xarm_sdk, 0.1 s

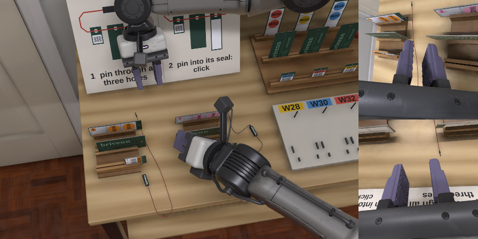R 369 -118 105, -6 50 -87, 99 13 0, 32. L 310 37 96, 46 -67 -59, -79 0 -62, 16. Base. Camera 387 389 884, -8 -46 -89, -99 14 2
right.set_servo_cartesian([368.8, -117.8, 105.1, 179.9, -30.1, 97.5])
right.set_gripper_position(286)
left.set_servo_cartesian([310.1, 36.6, 96.3, -133.5, -31.5, -118.9])
left.set_gripper_position(147)
base.move(0.0, 0.0, 0.0)

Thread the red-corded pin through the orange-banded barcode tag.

right.set_servo_cartesian([367.0, -117.5, 104.6, 180.0, -30.1, 97.4])
left.set_servo_cartesian([308.4, 37.0, 95.9, -133.6, -31.5, -118.9])
base.move(32.4, 1.5, 1.5)
